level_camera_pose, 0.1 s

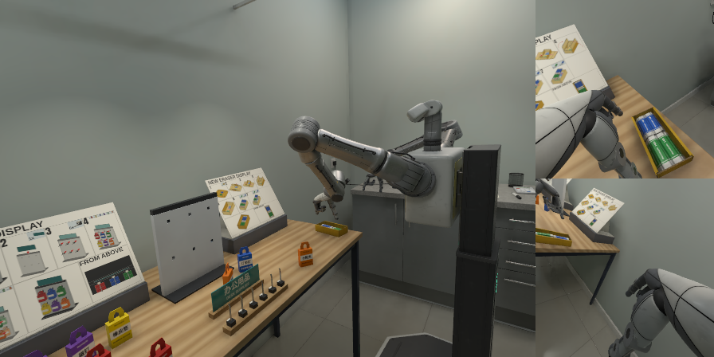R 648 427 1777, -17 98 -12, -97 -15 20, 61, tips 10 -2 134, 16 104 135, 7 47 80, -11 43 71. L 265 437 1353, 19 96 18, 68 0 -73, 72, tips 9 10 133, 16 -110 135, 7 -47 80, -11 -43 71. Base. Camera 553, -1 17 99, 100 7 0
R662607694483598488403485520061t500500500i500500500m500500500r500500500 L566609588519596518568500427072t500500500i500500500m500500500r500500500 B500500500

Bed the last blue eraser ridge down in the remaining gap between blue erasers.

L565608586516598515568500426072i500499500
